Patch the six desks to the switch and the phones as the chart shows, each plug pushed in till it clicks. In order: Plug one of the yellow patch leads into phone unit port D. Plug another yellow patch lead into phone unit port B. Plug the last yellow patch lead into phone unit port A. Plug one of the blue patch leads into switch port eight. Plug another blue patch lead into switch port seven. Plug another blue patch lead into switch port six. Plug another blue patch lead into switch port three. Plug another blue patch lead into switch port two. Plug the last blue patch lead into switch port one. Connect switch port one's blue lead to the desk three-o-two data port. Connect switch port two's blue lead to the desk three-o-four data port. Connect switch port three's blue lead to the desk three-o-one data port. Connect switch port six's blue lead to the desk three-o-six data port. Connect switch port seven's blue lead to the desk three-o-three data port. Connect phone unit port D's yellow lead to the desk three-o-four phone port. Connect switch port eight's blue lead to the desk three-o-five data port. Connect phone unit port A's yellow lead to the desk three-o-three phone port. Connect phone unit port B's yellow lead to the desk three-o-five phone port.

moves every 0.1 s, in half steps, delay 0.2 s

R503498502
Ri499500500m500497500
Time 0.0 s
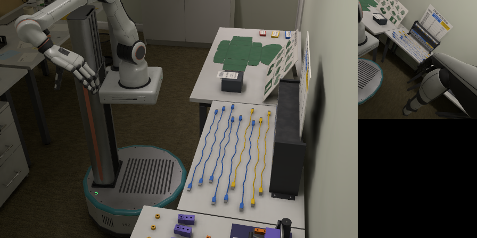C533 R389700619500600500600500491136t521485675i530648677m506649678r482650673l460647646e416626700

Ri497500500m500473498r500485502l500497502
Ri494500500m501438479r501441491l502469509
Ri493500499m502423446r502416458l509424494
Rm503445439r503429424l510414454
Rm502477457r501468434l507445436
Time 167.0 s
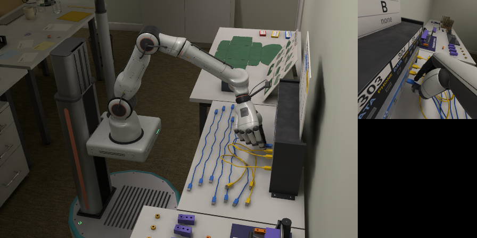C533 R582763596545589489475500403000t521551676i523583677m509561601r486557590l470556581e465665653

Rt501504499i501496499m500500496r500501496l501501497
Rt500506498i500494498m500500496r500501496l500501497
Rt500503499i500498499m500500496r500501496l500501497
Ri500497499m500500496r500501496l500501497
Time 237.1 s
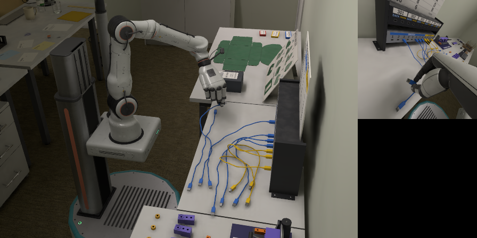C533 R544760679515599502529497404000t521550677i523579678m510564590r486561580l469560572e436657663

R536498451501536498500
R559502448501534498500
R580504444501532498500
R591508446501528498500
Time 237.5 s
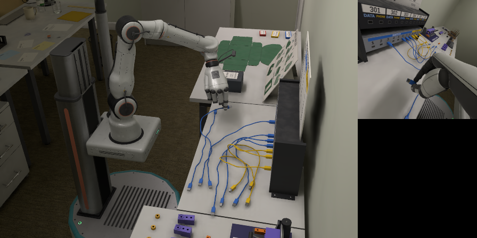C533 R550760669517599499501499400000t521550677i523579678m510564590r486561580l469560572e444659666

R596508450501524498500
R583508458499518497500
R561506470499512497500
R538502481500508496500
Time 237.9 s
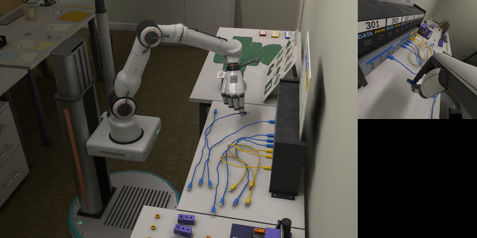C533 R570762658516599497481500402000t521550677i523579678m510564590r486561580l469560572e464665669

R515498491
hold
hold
hold
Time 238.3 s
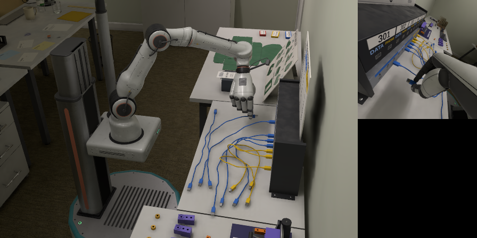C533 R577762655517598496476500403000t521550677i523579678m510564590r486561580l469560572e473670669

hold
hold
R496496500
hold
hold
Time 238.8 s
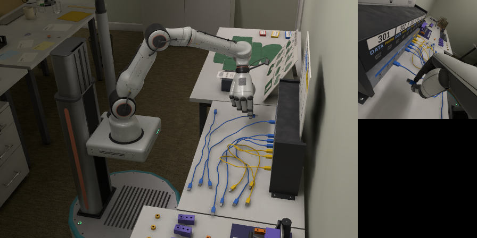C533 R577762655518598496476500403000t521550677i523579678m510564590r486561580l469560572e472670669

hold
R512498496
R527498491499502502500
R546500484499504502500
R557500482500506500500t503520493
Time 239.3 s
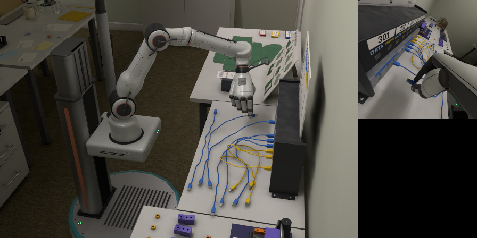C533 R578762655518598496476500403000t521550677i523579678m510564590r486561580l469560572e473670669

R548498483500504500500
R534498488500502500500
R516496494
hold
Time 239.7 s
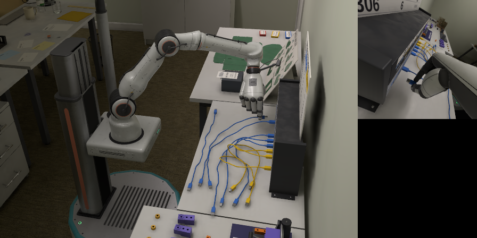C533 R589762652516599495473499404000t521550677i523579678m510564590r486561580l469560572e483677670

hold
hold
R507498497499500497500
R515498495
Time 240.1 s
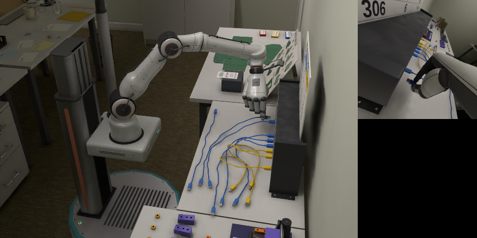C533 R591762651516599495472500404000t521550676i523579678m510564590r486561580l469560572e485679670

R518500495
R518498495
R513496494501500498500
R510498495
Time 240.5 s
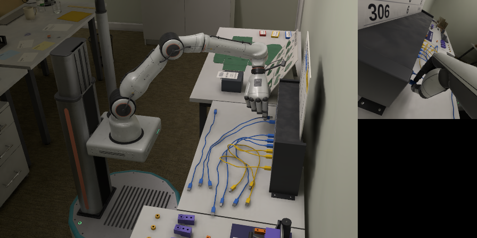C533 R594762650517598495472499404000t521550676i523579678m510564590r486561580l469560572e487681670

R508498495
R507498497
hold
hold
